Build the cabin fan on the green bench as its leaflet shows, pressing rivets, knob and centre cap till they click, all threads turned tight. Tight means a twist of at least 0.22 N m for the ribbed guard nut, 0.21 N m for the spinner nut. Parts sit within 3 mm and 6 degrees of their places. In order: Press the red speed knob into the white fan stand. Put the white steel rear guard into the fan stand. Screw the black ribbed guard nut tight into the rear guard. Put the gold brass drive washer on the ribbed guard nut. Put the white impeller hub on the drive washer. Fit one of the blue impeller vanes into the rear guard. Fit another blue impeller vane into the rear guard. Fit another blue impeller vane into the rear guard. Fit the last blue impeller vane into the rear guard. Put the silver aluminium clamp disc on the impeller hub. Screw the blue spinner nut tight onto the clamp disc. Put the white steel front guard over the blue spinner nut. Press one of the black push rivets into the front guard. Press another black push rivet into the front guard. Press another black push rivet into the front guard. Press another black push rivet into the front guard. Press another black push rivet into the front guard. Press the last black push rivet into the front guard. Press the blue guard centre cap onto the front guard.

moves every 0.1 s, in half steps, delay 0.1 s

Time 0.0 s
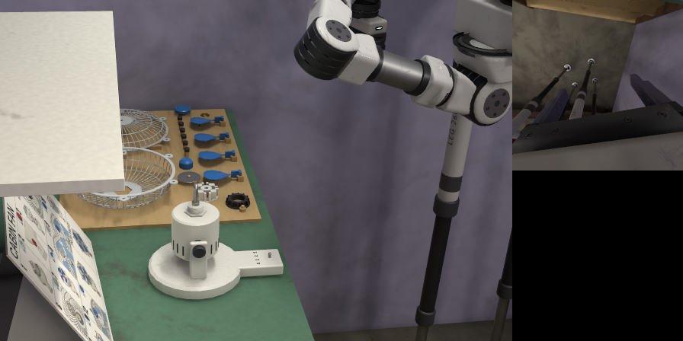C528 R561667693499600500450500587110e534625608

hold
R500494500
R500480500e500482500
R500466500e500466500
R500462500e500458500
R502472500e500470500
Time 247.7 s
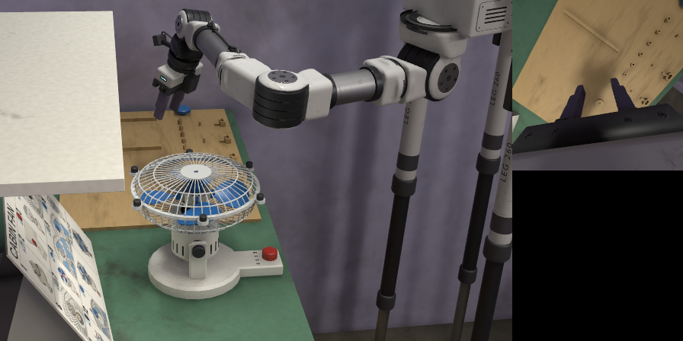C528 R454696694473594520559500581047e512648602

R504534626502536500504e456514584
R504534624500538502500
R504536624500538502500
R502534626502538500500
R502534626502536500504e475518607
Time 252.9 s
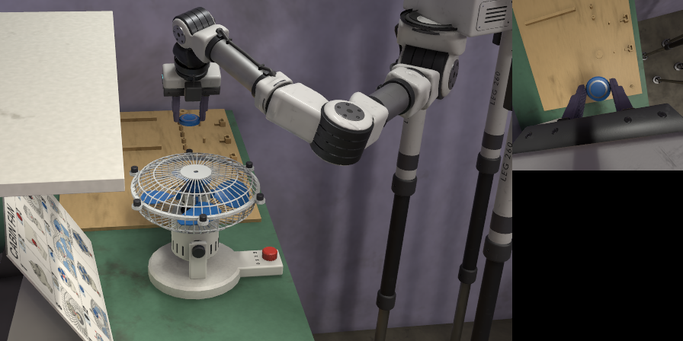C528 R471678643493594534598501518042e543650571

R517462371e566492465
R517468371500500500500e562494471
R515470371e553494477
R515474371e547492480
R516476377
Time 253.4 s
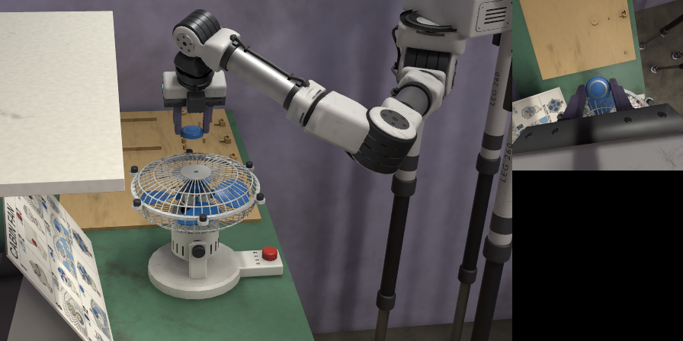C528 R475670613493594534598501517042e556649565

R516478385
R511484404e534458492
R508492426e530458494
R506504454e514484497
R503514480500500500500e504508498
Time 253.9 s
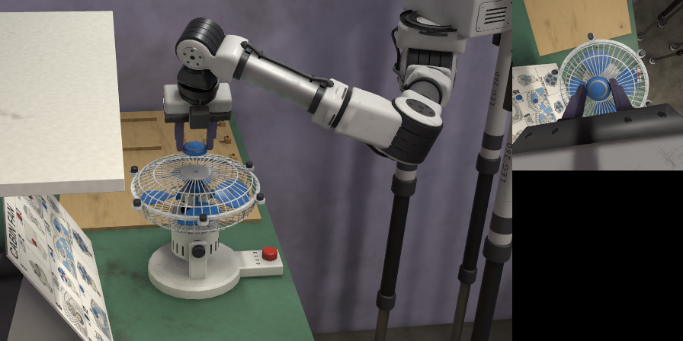C528 R478665588493594534598501517042e566643562

R500514494e504504498
Re500502500
hold
hold
hold
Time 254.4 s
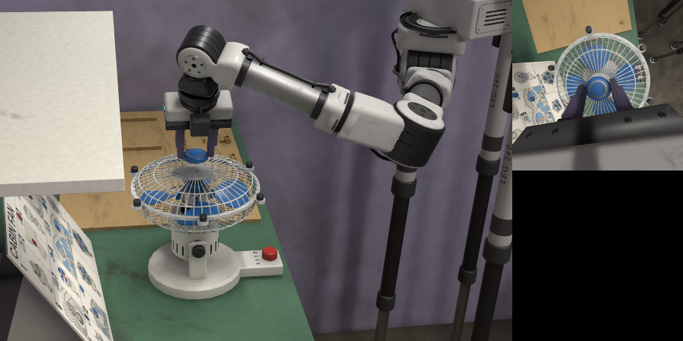C528 R478667586493594534598501517042e566644562

hold
R500504500
R500518500
R500530500
R500530500
R500520500
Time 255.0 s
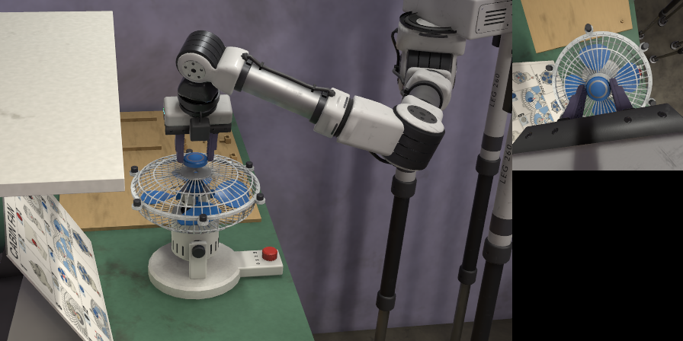C528 R478671586494594534598500517042e567647561

R500514500
R500514500
R500516500
R500516500
R500518500
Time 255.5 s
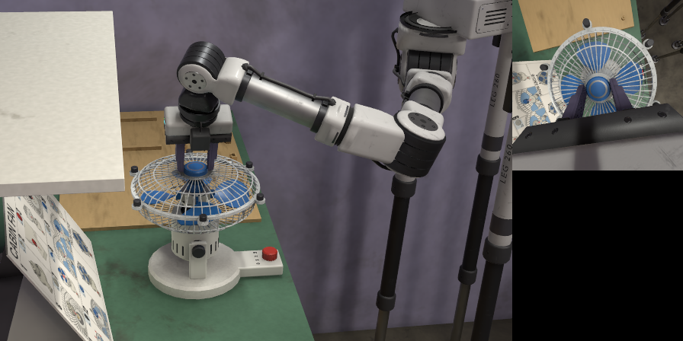C528 R478674586493594534598501517042e567648561

hold
hold
R498518500
R498520500
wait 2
R500508500
R500498500500500498516
R500496500
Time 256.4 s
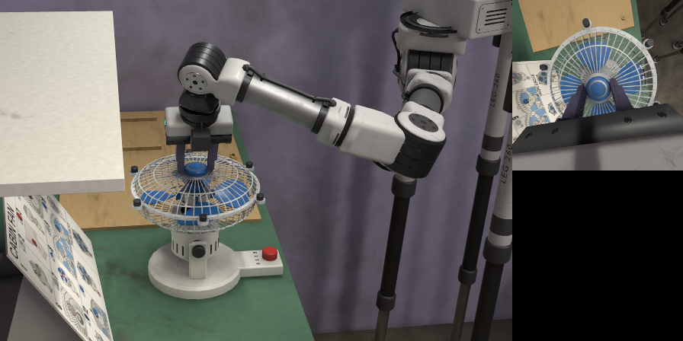C528 R478674586493594534598501517042e567649561

hold
hold
R500496500
hold
R500498500
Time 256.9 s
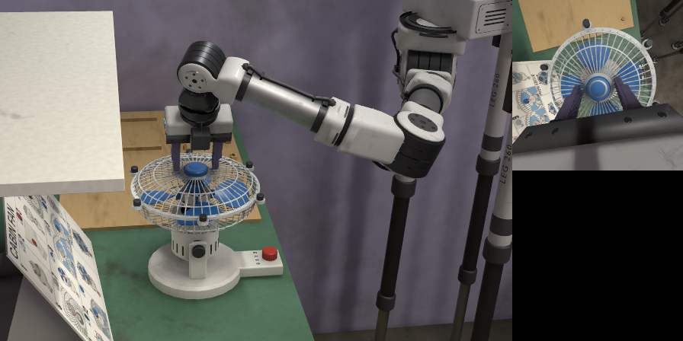C528 R478674586493594534598501517058e567649561

R500486500
R500474500e496480498
R504468500e502474500
R510470501500500500503e514466499
R534476504
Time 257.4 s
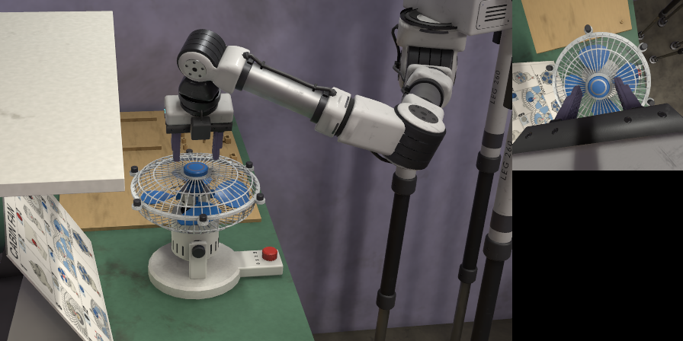C528 R479669586493594534598501517058e567645561

R558474511500500500508
R581472514e577480490
R589472515e590460495
R583474514500500500503e580468498
R567480513e562492499
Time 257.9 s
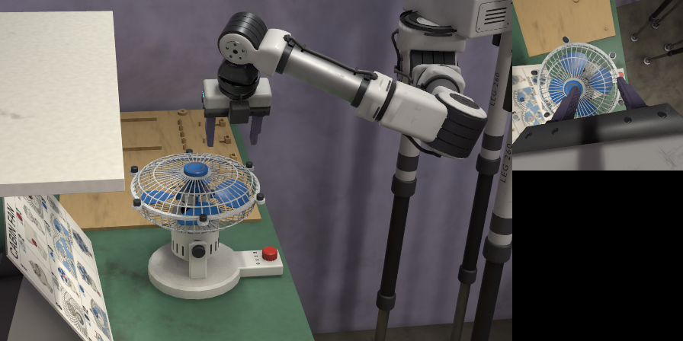C528 R498661590493594534598501518069e586637559

R546486508e540500500
R528492505
R512496503
hold
hold
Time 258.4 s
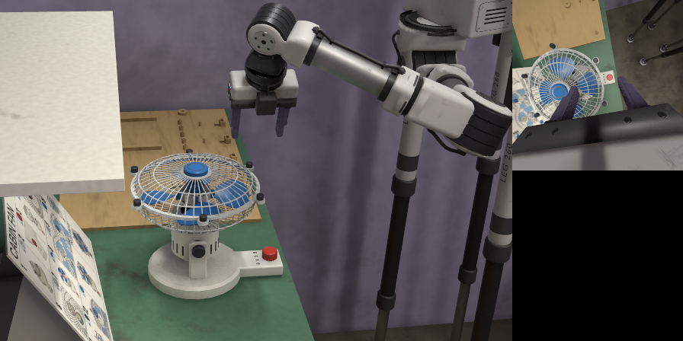C528 R505659591493594534598501517069e592637559

R500500500
hold
hold
hold
hold
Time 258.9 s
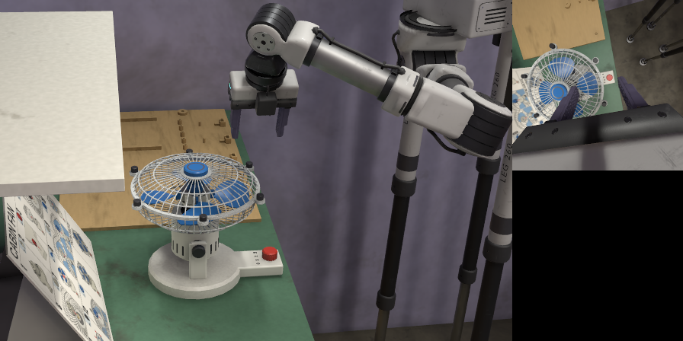C528 R505659591494594534598500517069e592637559

hold
hold
hold
hold
hold
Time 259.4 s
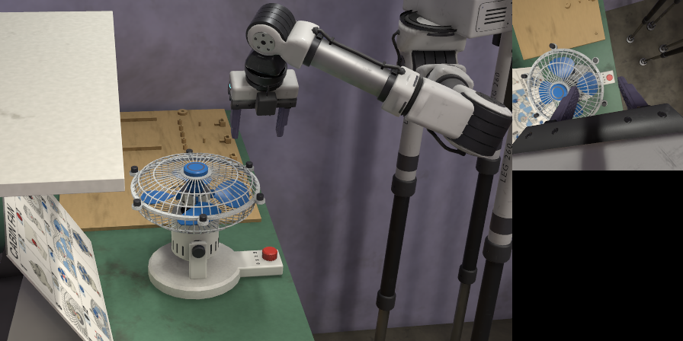C528 R505659591494594534598500517069e592637559

done
